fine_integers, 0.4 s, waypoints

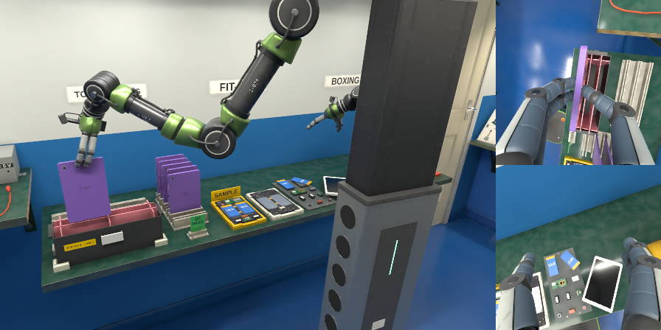R 556 -241 1118, 65 -4 -76, -13 -99 -5, 126, tips 0 -75 146, 12 74 147, -12 74 147. L 312 760 1151, -19 31 -93, 98 16 -15, 2, tips 0 11 144, 12 -9 146, -12 -9 146. Base. Camera -756 679 1542, 86 -36 -37, -37 -93 3
55559,-24112,111822,-29318,2150,-10888,12610,0,-7487,14558,1152,7365,14673,-1151,7365,14673,31219,76020,115128,-18341,-20937,-1551,234,0,1056,14393,1152,-889,14634,-1151,-886,14597,0,0,0

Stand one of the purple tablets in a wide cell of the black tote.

55561,-24216,111803,-29321,2049,-10828,12610,0,-7483,14560,1152,7360,14675,-1151,7360,14675,30774,77380,114593,-18216,-20841,-1659,0,0,-1644,12794,1152,1435,13404,-1151,1351,13424,0,-31,-3
